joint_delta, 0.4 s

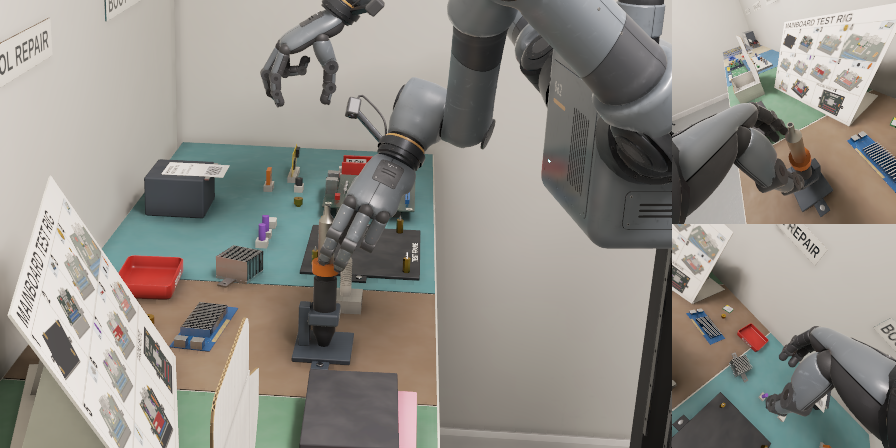R joints 47 104 -26 118 -87 69 -146, 486 -259 284, -1 0 -100, 100 4 -1, 57, tips 17 10 124, 27 83 125, 6 84 124, -13 40 67. L joints 133 43 -120 140 86 -78 -168, 453 76 157, 36 -12 -93, -30 -95 0, 65, tips 17 -6 124, 27 -87 125, 6 -87 125, -13 -40 66. Torso joints 594. Base. Camera 601 1472 696, -9 -94 -34, -100 9 3

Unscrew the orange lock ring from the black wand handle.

R500500500500500500500499t500500500i500500500m500501500r500500500 L462461484460464515513489t500494500i500507500m500508500r500500500 B500500500
